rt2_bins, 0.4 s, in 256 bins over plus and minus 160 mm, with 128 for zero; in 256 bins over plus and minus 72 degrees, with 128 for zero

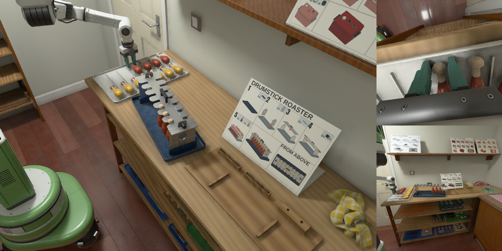R 764 115 921, 0 0 -100, 100 -7 0, 33. Base. Camera 24 -1334 1905, 46 56 -68, 77 -63 0

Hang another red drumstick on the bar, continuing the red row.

0 128 128 127 128 128 128 193 128 128 128
